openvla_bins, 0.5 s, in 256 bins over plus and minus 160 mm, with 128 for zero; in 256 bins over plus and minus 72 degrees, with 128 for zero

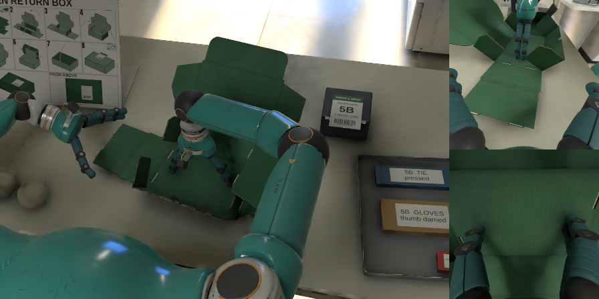R -57 60 1348, 6 66 75, -92 -25 29, 126, tips 0 -76 145, 12 75 147, -12 73 147. L -274 -12 1343, 91 40 14, -23 73 -64, 126, tips 0 102 126, 12 -102 129, -12 -103 128. Base. Camera 1061, -6 -66 -75

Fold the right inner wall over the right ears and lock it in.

119 127 129 127 118 117 255 128 128 128 128 127 128 128 128 127 128 128 128 128 128 128 255 128 128 128 128 128 128 128 128 128 128 128 128
